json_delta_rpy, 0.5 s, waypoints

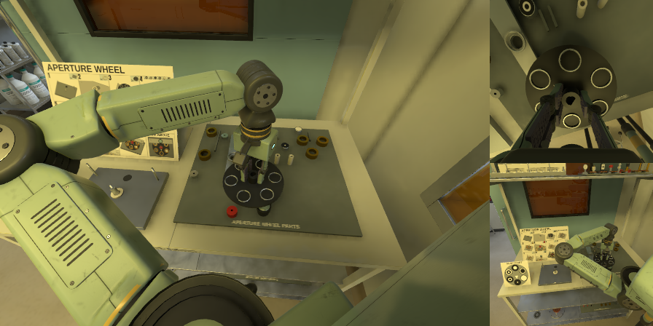R 507 -219 899, 0 0 -100, -83 -56 0, 28. Base. Camera 226 -38 1310, 59 -32 -74, -48 -88 0

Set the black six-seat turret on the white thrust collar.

{"arm": {"position": {"x": 46.9, "y": 88.7, "z": 9.5}, "rotation": {"roll": 0.2, "pitch": -0.3, "yaw": 34.4}, "grip": 0.16}, "base": {"forward": 0.1, "left": 0.0, "turn_left": 0.0}}
